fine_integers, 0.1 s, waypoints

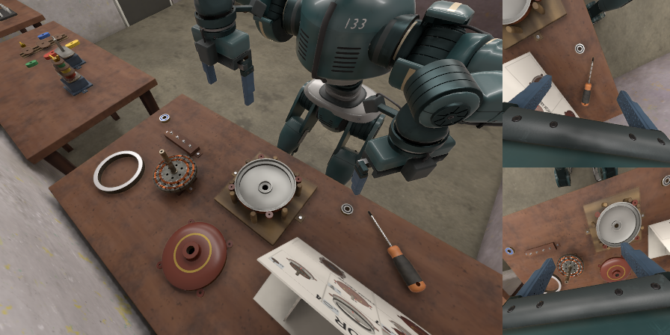R 413 -59 310, 0 0 -100, 0 100 0, 110. L 347 300 223, -10 5 -99, -81 57 12, 110. Base. Camera 675 294 623, -36 -44 -82, -69 72 -8
41334,-5867,31001,-5,-31405,5,11000,34733,29971,22289,14127,-27260,-1491,11000,0,0,0

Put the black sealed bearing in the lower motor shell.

41227,-5901,31083,-4,-31421,-6,11000,34699,29884,22273,14098,-27177,-1427,11000,4379,1615,330
